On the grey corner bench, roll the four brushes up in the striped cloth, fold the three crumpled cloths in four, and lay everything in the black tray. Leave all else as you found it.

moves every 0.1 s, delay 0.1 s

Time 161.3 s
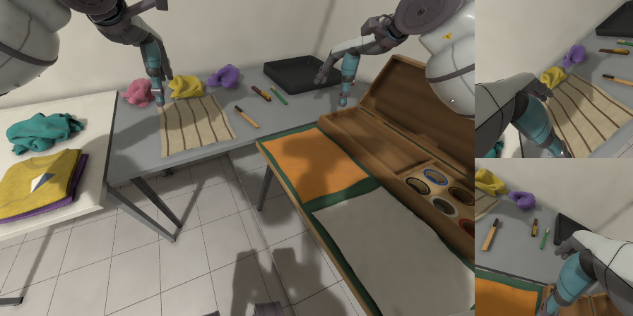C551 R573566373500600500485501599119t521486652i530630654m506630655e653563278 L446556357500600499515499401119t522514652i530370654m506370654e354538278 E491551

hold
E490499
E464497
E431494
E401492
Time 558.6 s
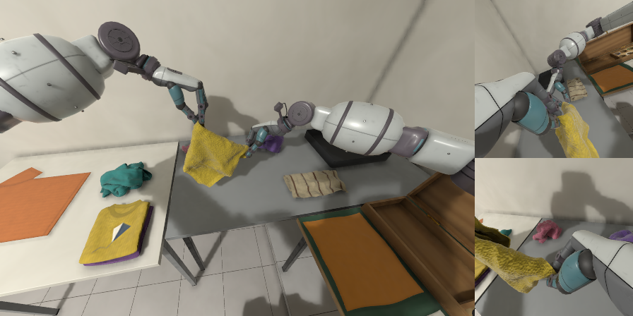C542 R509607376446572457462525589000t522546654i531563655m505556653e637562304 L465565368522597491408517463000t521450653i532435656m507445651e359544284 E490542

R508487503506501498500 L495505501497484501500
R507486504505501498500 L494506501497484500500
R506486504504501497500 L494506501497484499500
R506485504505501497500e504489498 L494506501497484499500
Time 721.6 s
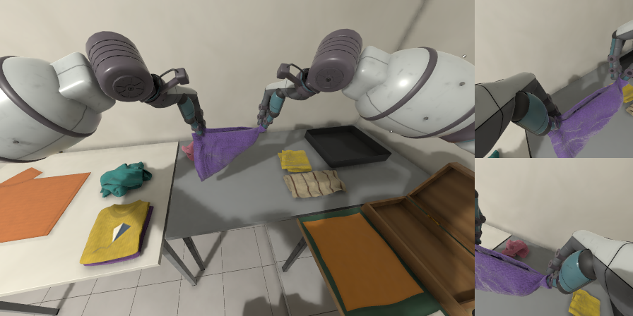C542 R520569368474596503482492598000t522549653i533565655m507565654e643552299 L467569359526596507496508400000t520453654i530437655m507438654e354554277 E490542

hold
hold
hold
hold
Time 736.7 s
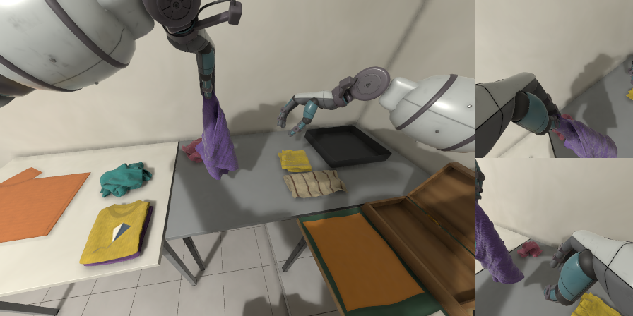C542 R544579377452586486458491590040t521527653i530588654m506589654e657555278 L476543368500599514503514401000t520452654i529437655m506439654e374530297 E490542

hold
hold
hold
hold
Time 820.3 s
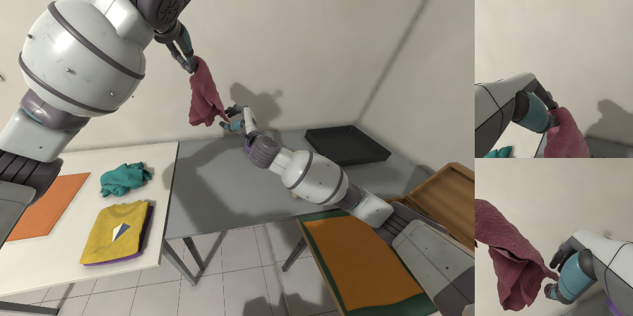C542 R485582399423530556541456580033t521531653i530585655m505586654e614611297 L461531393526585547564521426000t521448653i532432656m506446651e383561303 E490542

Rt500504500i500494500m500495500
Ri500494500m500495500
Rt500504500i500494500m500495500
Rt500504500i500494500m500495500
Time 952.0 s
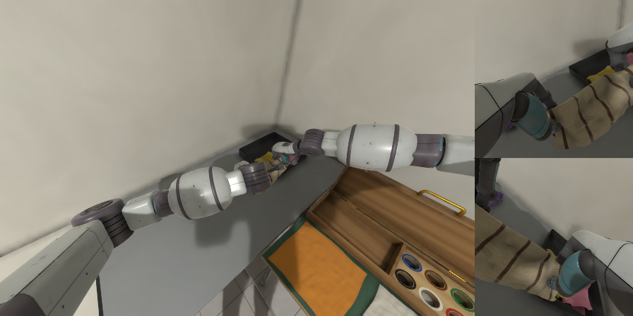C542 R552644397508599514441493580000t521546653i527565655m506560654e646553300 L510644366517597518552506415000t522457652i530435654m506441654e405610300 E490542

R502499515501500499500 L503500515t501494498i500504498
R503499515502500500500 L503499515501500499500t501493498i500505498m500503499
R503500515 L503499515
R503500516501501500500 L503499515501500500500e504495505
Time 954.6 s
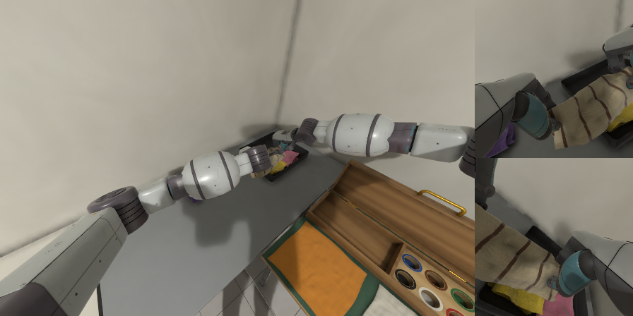C542 R556644422510598519443490581000t521546653i527565655m506560654e637553310 L515644392518596522551510414000t521454652i528435654m505442653e415605307 E490542

R503499519502501500500 L503500518t504476490e508495505
R504500519 L503500518501500500500e508496505
R503500519501501500500 L503500519502500500500i500517492
R503500519502502499500 L503499519
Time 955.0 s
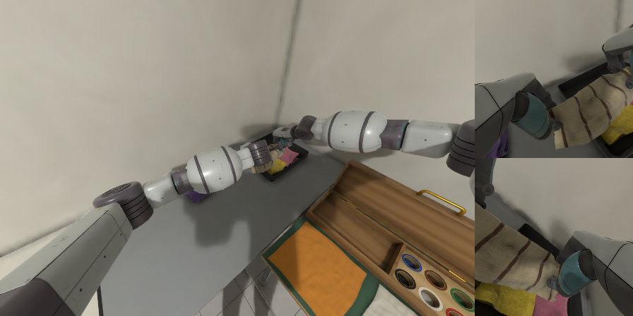C542 R558644431510597521444488582000t521546653i527565655m506560654e633553314 L517644400518596523550512414000t522454652i529435654m506441654e418602310 E490542

R503500519 L503499519502501500500
R503500519502501500500 L503499519
R502500519502501500500 L503501519502500500500
R503500519502501499500 L503500519e509494505
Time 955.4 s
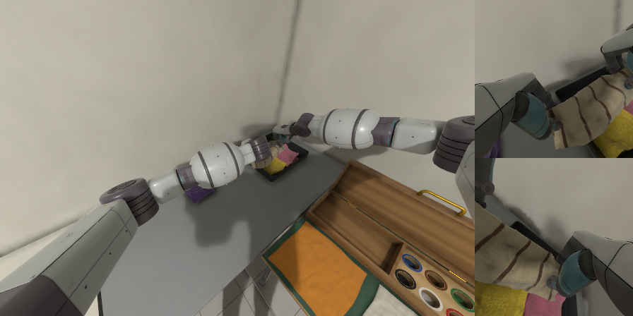C542 R560644440511597523445487583000t521546653i527565655m506560654e628555319 L518643409518595525549514414000t522454652i530436654m507441654e424601312 E490542

R502500519502501499500 L502500518502500500500
R502500519502501500500 L501499519
R502501519502501500500 L502500519502501500500
R502500520502501500500e487500510 L503500519
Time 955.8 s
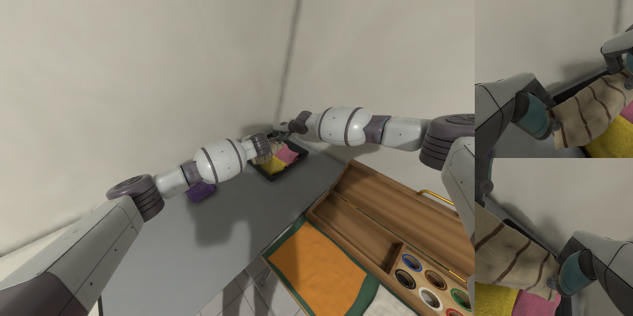C542 R560644447512596525446485583000t521546653i527565655m506560654e624556322 L519644416518595527549515414000t522454652i530436654m507441654e426599314 E490542

R502500521502501500500 L502500520502501500500
R502500521502501500500 L502501521502501499500e510494504
R502501522502502499500 L501501522503501500500e511493504
R501501523503501500500 L501501522e512494504
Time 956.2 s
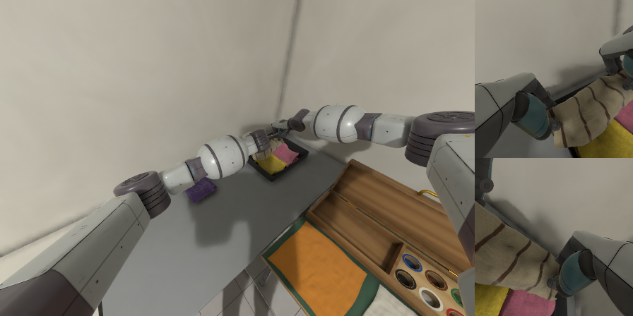C542 R561645457512595527448483584000t521546653i527565655m506560654e616556327 L520644426518594529548517414000t522454652i530436654m507441654e432596316 E490542

R501503523503501500500 L502502522502500500500e513496504
R503503523 L502501522503501499500e513495504
R501501523502501500500 L502500522e513493504
R501501521502502500500 L501501521502501500500e513488506
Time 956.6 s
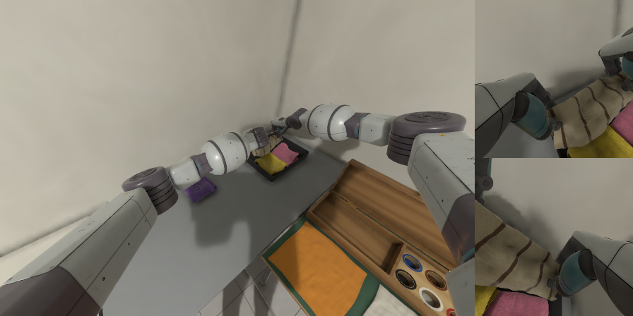C542 R562646466513595529449481584000t521546653i527565655m506560654e610559330 L521645435519593531547519414000t522454652i530435654m507441654e437594317 E490542

R500505519502502499500 L501505519502501500500e511485508
R501503520503501499500 L501502519503501500500e510482508
R500502518503501500500 L500501517e510483507
R500505515502501500500 L499503514502500500500e510490504
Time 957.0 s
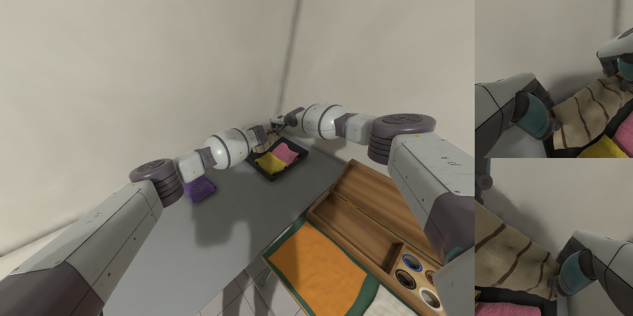C542 R562646476514594532451478584000t521546653i527565655m506560654e599563335 L522646445519592534546522414000t522454652i530435654m507441654e444586321 E490542

R499505512502501500500 L499505511502501500500e508497501
R499504511502501500500 L498504510502501499500
R499508509 L497508509
R499515507 L499514506
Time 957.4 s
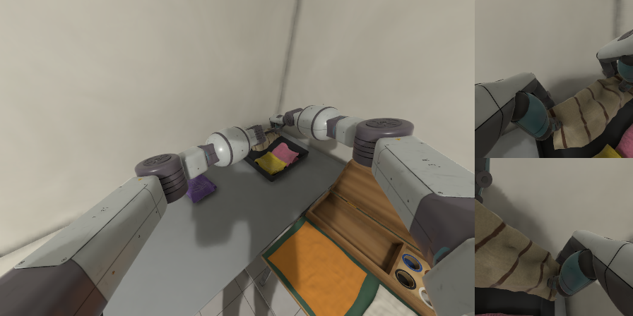C542 R562648481514593534452476584000t521546653i527565655m506560654e592569337 L521648450520591536545524414000t522454652i530435654m507441654e447586321 E490542

R499516506 L499516505
R499515505 L499515505
R499513503 L499513502
R499510501 L500509500
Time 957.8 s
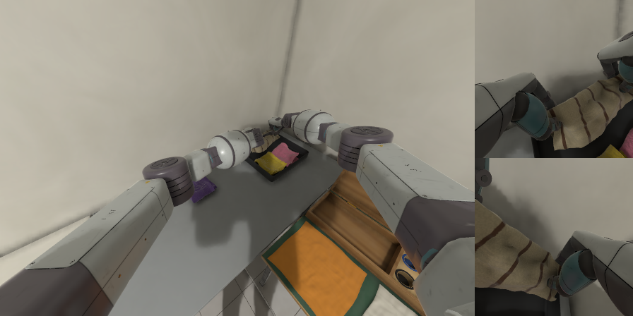C542 R561654483514593534452476584000t521546653i527565655m506560654e586574338 L520654452520591536545524414000t522454652i530435654m507441654e451588320 E490542

R500504500
L500501500
L500500500
hold
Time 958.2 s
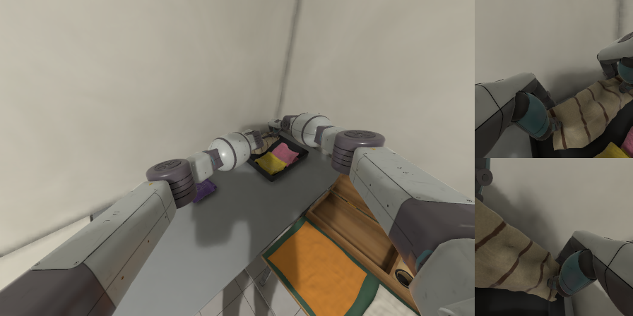C542 R561657484514593534452476584000t521546653i527565655m506560654e584576338 L521656452520591536545524414000t522454652i530435654m507441654e452589320 E490542

hold
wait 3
R500499500
R500499501
hold
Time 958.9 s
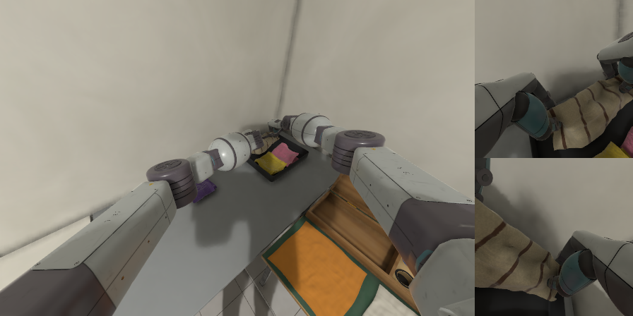C542 R561657484514593534452476584000t521546653i527565655m506560654e584576338 L521656452520591536545524414000t522454652i530435654m507441654e452589320 E490542

R499500500
hold
R500499500
hold
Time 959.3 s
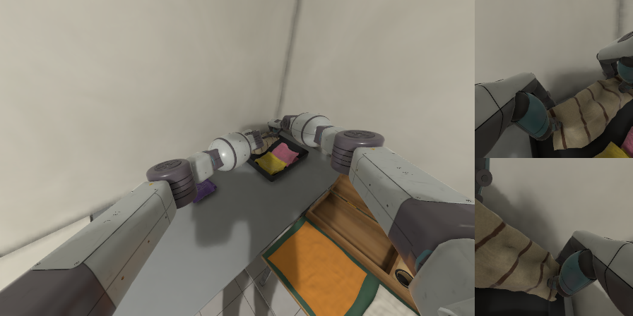C542 R561657484514593534452476584000t521546653i527565655m506560654e583576338 L521656452520591536545524414000t522454652i530435654m507441654e452589320 E490542

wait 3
R499500500 L499501501
R499502501 L498502502
R498503502 L498503503500500501500
R498504502 L498504502
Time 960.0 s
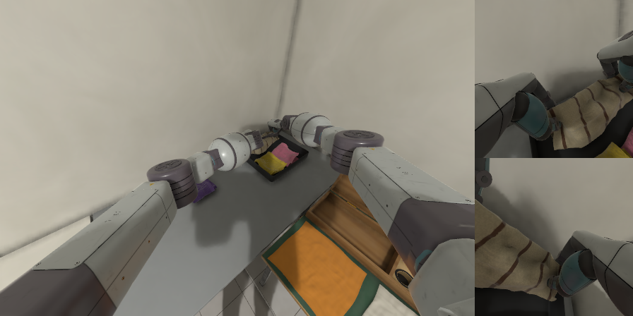C542 R561657484514593534452476584000t521546653i527565655m506560654e583576338 L520657453520591536545524414000t522454652i530435654m507441654e453589320 E490542

R499504501501501500500 L499505502
R501505499 L500505500
R502504498 L502504498
R502504497 L503504497
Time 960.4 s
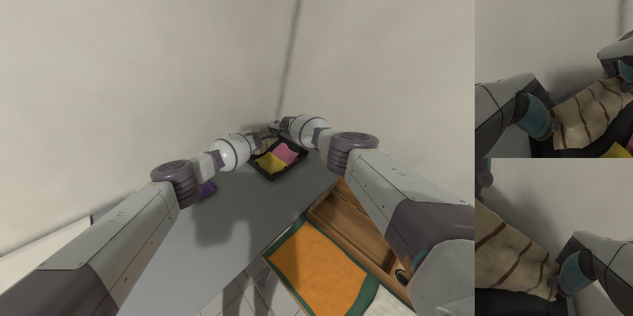C542 R561659484514593535452476585000t521546653i527565655m506560654e581578338 L520659453519591536545524414000t522454652i530435654m507441654e455589319 E490542

R502504497 L502505496
R502505497 L502505496
R502504497 L502504497
R502504497 L503504497
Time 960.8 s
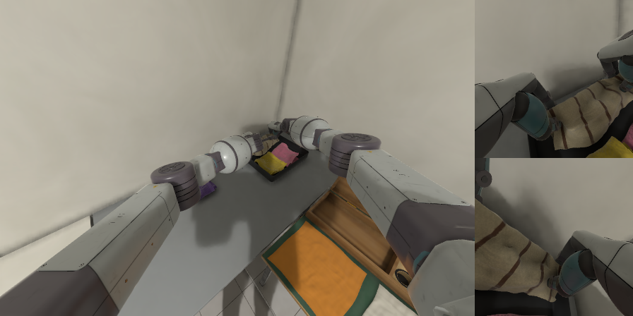C542 R562661483514593535452476585000t521546653i527565655m506560654e583579337 L521661452519591536545524414000t522454652i530435654m507441654e455591319 E490542

R503504497 L503504497
R503505497 L503505497
R503505497 L502504497
R502504497 L502504497
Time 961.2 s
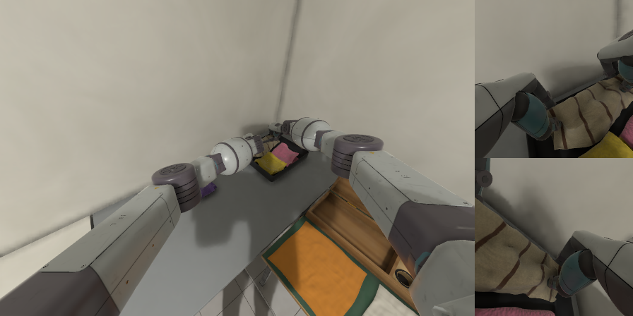C542 R563663482514593535453476585000t521546653i527565655m506560654e585579337 L522663451519591536545524414000t522454652i530435654m507441654e455592318 E490542

R502504497 L501504498e500499500
R502504498 L502505497
R502505497 L502505497
R501504498 L502505497
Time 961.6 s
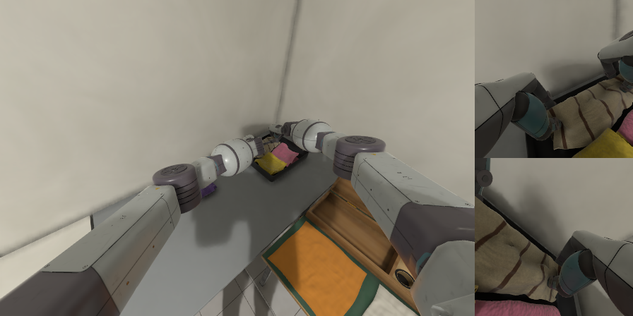C542 R564665481514593535452476585000t521546653i527565655m506560654e586580336 L522665450519591536545524414000t522454652i530435654m507441654e455592318 E490542

R501504498 L502504498
R501505498 L502505498
R502506498 L501506498
R501505498 L501506498
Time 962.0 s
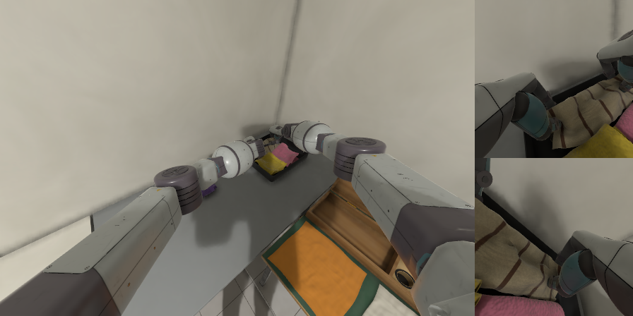C542 R564667480514593535452476585000t521546653i527565655m506560654e586581336 L523667449519591536545524414000t522454652i530435654m507441654e456593318 E490542

R501505498 L501505499
R501506499 L501505499
R501507499 L501506499
R501507499 L501506499
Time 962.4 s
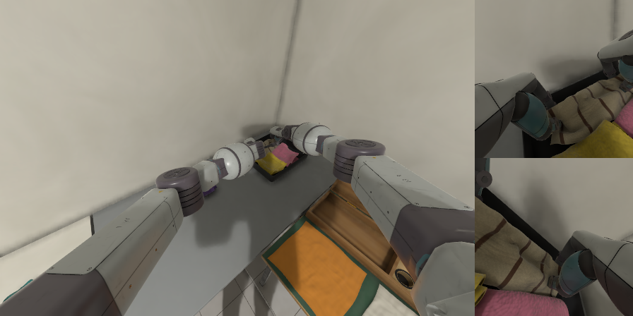C542 R565669479514593535452475585000t521546653i527565655m506560654e586583335 L524669448519591536545524414000t522454652i530435654m507441654e457595317 E490542

R500500500 L500500500
hold
hold
hold
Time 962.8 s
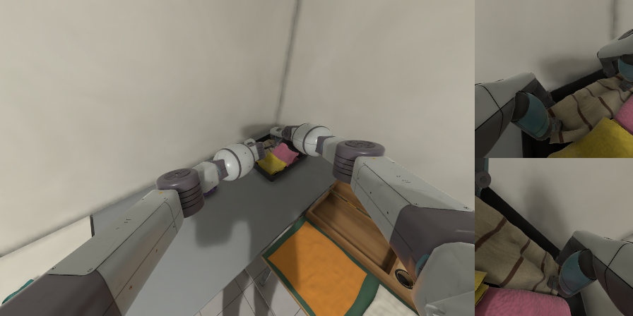C542 R565669479514593535452476584000t521546653i527565655m506560654e586583335 L524669448519591536545524414000t522454652i530436654m507441654e457595317 E490542

hold
hold
hold
Rt504528489i502478490
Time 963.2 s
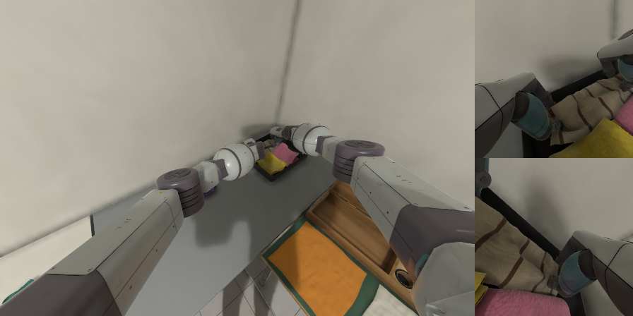C542 R565669479514593535452476585000t521546653i527565655m506560654e586583335 L524670448519591536545524414000t522454652i530436654m507441654e457595317 E490542

Rt503521492i502484493m500497497 Lt502482493i499511495m500502497
R500500500t501501498i503508501m499514501 Lt500500499i500493500m499486501
Rt500482501i502521500m499524502 Lt499518501i500478501m499475502
Rt500476501i501525499m500528501 Lt499523502i500480501m500471502
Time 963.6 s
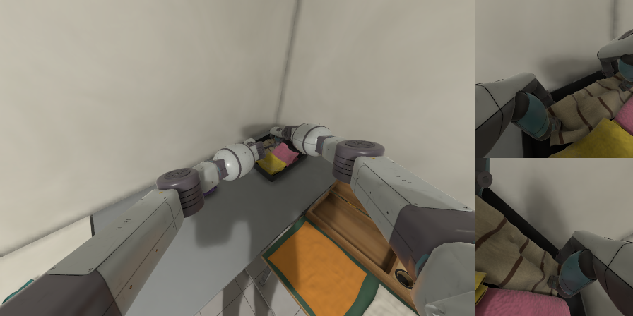C542 R565669479514593535452476585002t522546651i530570656m506567654e586583335 L524670448519591536545524414001t522454651i530431654m506433654e457595317 E490542

Rt500479501i500520498m500519500 Lt500520502i500480501m500481500
Rt500491500i500509499m500510499 Lt500509500i500490500m500490499
Ri500502500m500504500 Lt500503500m500497499
hold
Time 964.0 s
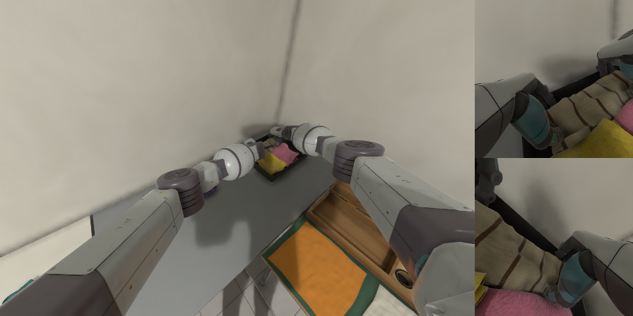C542 R565669479514593535452476585048t521523653i530593654m506592654e586583335 L524670448519591536545524414047t521476653i530408655m506408655e457595317 E490542

hold
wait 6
R500497500 L500497499
R501493499500499500500 L499493498
R501487499 L498488497
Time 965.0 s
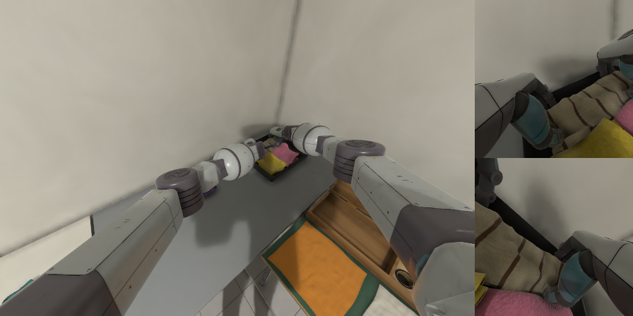C542 R565669479514593535452475584049t521523653i530592654m506592654e586582335 L524669447519591536545524414049t521477653i530408655m506408654e457595317 E490542

R501485498 L497486496
R501484498 L498484495500500499500
R502484498 L497485495
R502485498 L499485495
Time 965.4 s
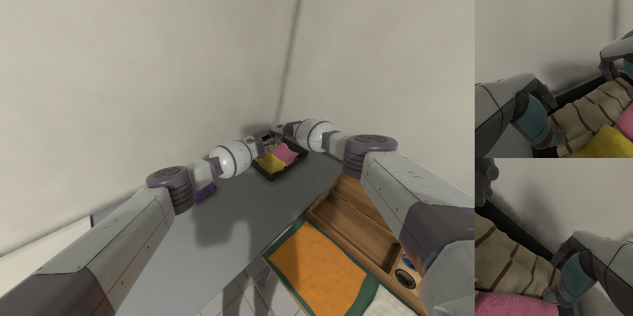C542 R565662479514593535452475584049t521523653i530592654m506592654e592578335 L523662446520591536545524414049t521477653i530408655m506408654e451594318 E490542

R501485498 L499485495
R502484498 L500484495e488492503
R503484497 L499484494
R501485497499500500500 L498484494
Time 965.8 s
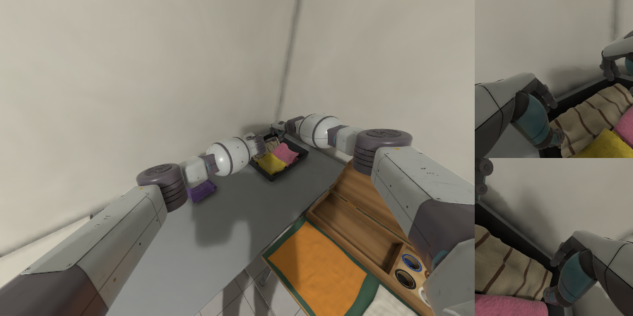C542 R566655478514593535452475584049t521523653i530592654m506592654e598572334 L522655443520591536545525414049t521477653i530408655m506408654e443591319 E490542

R502486496498499500500e508487500 L498487493499501501500
R501487496497499500500e508488499 L498487493498501501500
R501485496497500501500e508489499 L498486492497501501500
R500488494497500501500 L498487491497501501500
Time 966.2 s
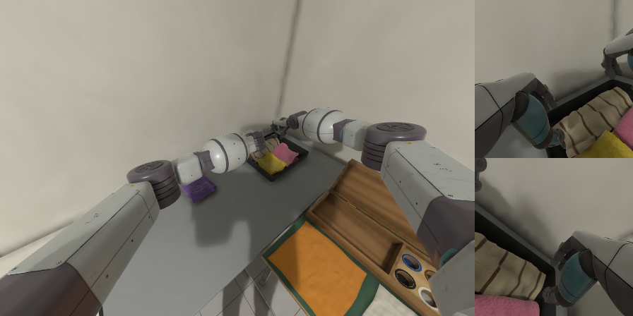C542 R567650476514594533451478584049t521523653i530592654m506592654e601567334 L521650441519592535544523413049t521477653i530408655m506408654e440590319 E490542

R502486494497500500500 L497486492497501502500
R500487492496499500500 L496488490497501502500
R498489491496499501500 L497489489497502502500
R498489491497500501500 L496489489497501502500
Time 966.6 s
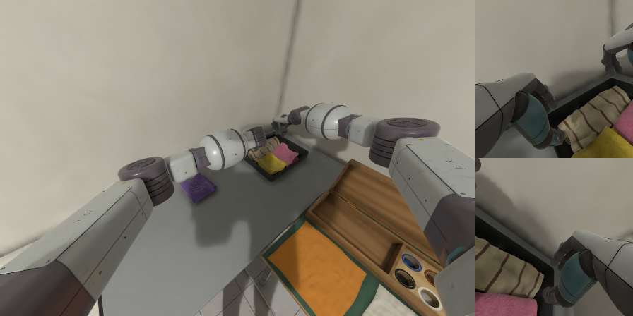C542 R567645473513595528451482585049t521523653i530592654m506592654e604564333 L520645436517594531542521412049t521477653i530408655m506408654e435587320 E490542

R499488491497500501500 L496488489497501501500e488491502
R499489491497499501500 L497490489497501501500
R499492491497499500500 L497492490497501501500
R499495493497500500500 L497495493498501501500
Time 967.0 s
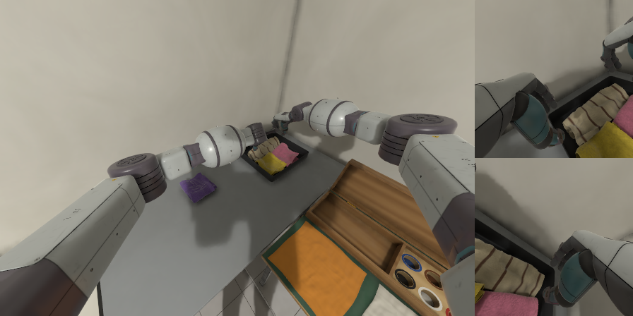C542 R566640469512596524451484585049t521523653i530592654m506592654e608560331 L518640431516595527541519411049t521477653i530408655m506408654e430585321 E490542

R498496496 L497496496
R499498498
L500500499
hold
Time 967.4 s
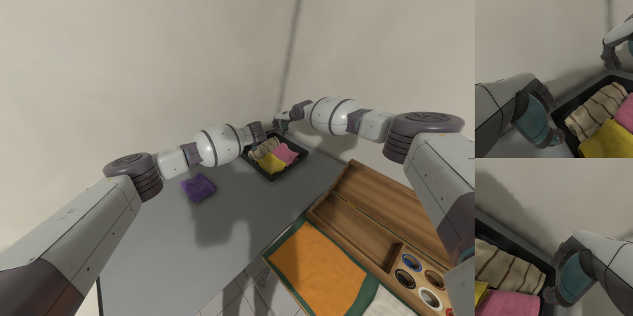C542 R566639467512597522451486586049t521523653i530592654m506592654e610559330 L518639430516595526540518410049t521477653i530408655m506408654e428584320 E490542

hold
hold
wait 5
R495499496t500503500i500497500m500497500 L494497494499501501500
R491497491499499501500t500506500m500498500 L486494488499503501500
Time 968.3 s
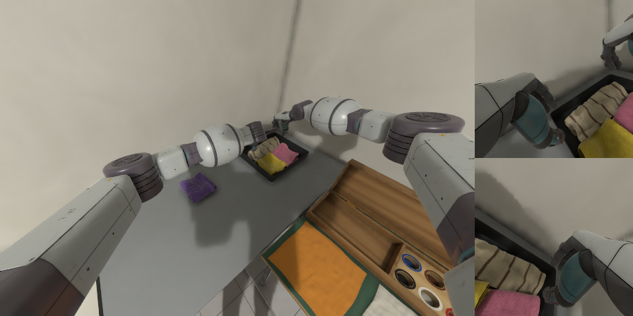C542 R566639467512597522451486586048t521523653i530592654m506592654e610559330 L517639429515595526540518410049t521477653i530408655m506408654e428584320 E490542

R486495485t500501500i500499500m500499500 L476490481499505502500e464494494
R481494480498498502500t500502500i500499500m500499500 L469488476498506502500e456491492
R478494478498498502500t501509498i500494499m500496499e510490495 L467486473498507503500e454490489
R478494478498498502500t500501500i500499500m500499500e509490495 L467487473498507503500e455490487
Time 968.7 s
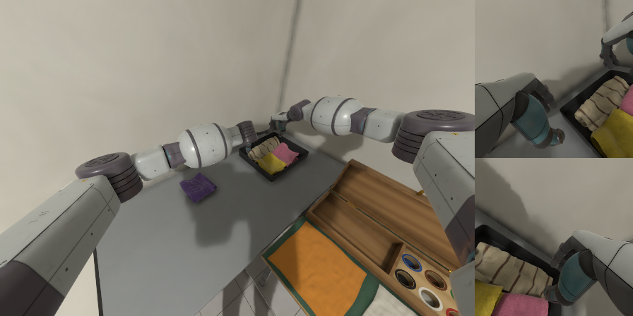C542 R559637460509597520449487585042t522527653i530589654m506590654e614556329 L507635421514596523532518407049t521477653i530408655m506408654e414582318 E490542

R478494478498498502500t500497500 L468487473498507503500e456489486
R477497477497498502500t499495501i500503501 L467488473497507503500e457490484
R476497478497499502500 L467488473497507503500e458489483
R476496478498499502500 L467486474498507503500e460487482
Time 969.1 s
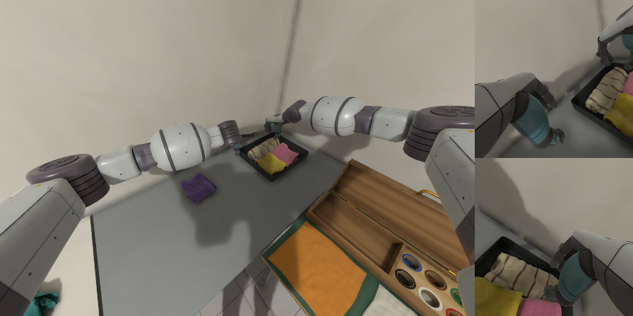C542 R549635450507598518447488584042t521527653i530589655m506589654e617553326 L493630409512597520522517404049t521477653i530408655m506408654e395578312 E490542

R475498476498498502500 L467488473498507503500e461487480
R474498476498498502500 L467488472497507502500e462487478
R474498476498498502500 L467488472497507502500e463486477
R474499476497498502500 L467488473498507503500e464486476
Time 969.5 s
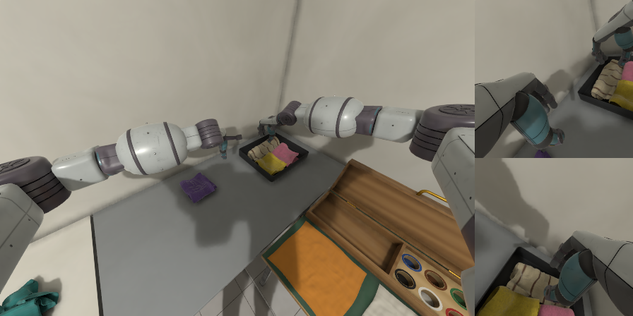C542 R538634440503599516446488583042t521527653i530589655m506589654e620552325 L479624397510598516512515402049t521477653i530408655m506408654e379573304 E490542

R473501475497498502500 L467489473498507503500e465487474
R471499475498498502500 L467488473498507502500e466486472
R471500474 L467488473498507502500e467485470
R470502473499499502500 L467488472498507502500e468486468
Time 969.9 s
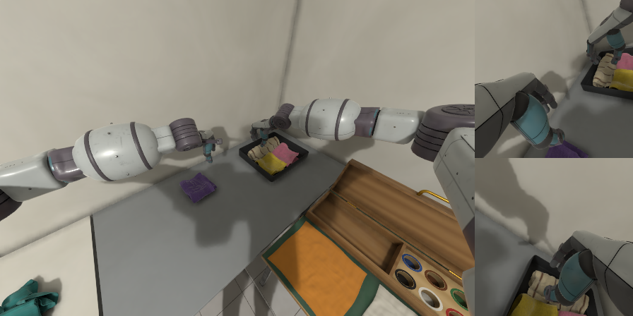C542 R526634429501599513444489582042t521527653i530589655m506589654e620551325 L465619385507599514501514401049t521477653i530408655m506408654e364567292 E490542

R468502472498498502500 L467488472498507502500e469486466
R467503472498498502500 L467489472498508502500e470486464
R467503472499498502500 L467489472498508502500e471485463
R466505471499498502500 L467489472499507502500e473486462
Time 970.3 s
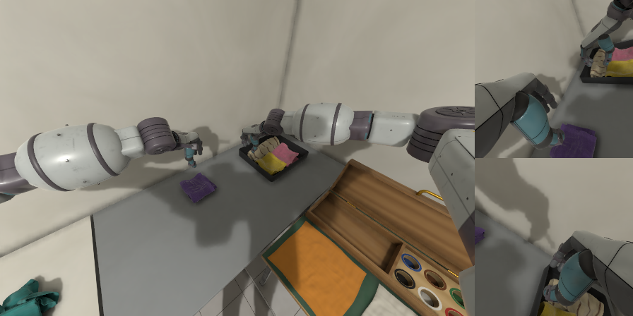C542 R511635416497599511442489581042t521527653i530589655m506589654e619554326 L449614372505599511488512401049t521477653i530408655m506408654e347560274 E490542

R466505471499498501500 L467490472499507502500e475486460
R466504471499498501500 L466490473498507502500
R466505472498498502500 L466491473498507502500
R466507472 L467494473498507502500
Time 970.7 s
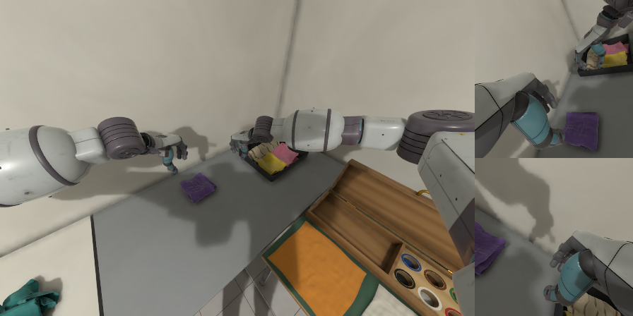C542 R498637405495599510440489580042t521527653i530589655m506589654e616556328 L437611362504599510479510403049t521477653i530408655m506408654e339556261 E490542

R466506473499499501500e486509508 L467494474499507501500
R467507474499499501500e484508509 L466494475499506501500
R466508474e482511509 L466495474499504500500
R467510475e480513508 L466496474499503500500
